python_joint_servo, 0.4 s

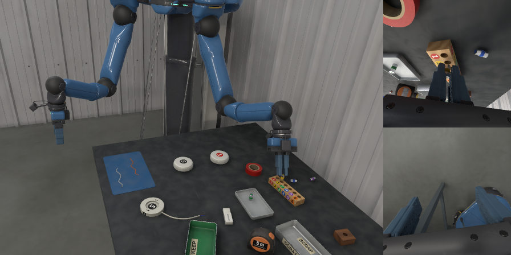R joints 2 23 93 1 -109 -140, 587 -235 18, 13 1 -99, -66 -75 -9, 94. L joints 56 25 90 16 -87 -28, 461 677 55, 49 24 -84, -43 90 1, 11. Torso joints 637. Camera 1443 695 712, -82 -32 -48, -39 92 5
right.servo_j([0.044, 0.406, 1.621, 0.012, -1.899, -2.452])
right.gripper.move(0.094)
left.servo_j([0.983, 0.443, 1.574, 0.277, -1.513, -0.484])
left.gripper.move(0.011)
torso.move(0.637)

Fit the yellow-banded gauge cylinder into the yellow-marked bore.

left.servo_j([0.983, 0.440, 1.559, 0.280, -1.497, -0.496])
left.gripper.move(0.000)
